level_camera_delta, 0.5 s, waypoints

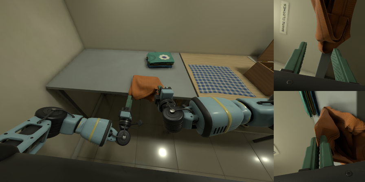R 125 367 340, -2 26 97, -3 97 -26, 4. L -42 452 326, 15 -19 97, 3 98 19, 47. Base. Head 6 49. Camera 1254, 0 75 66, 100 0 0

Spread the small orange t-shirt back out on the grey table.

R529483502494509498499 L502492498489502501496 B501500500
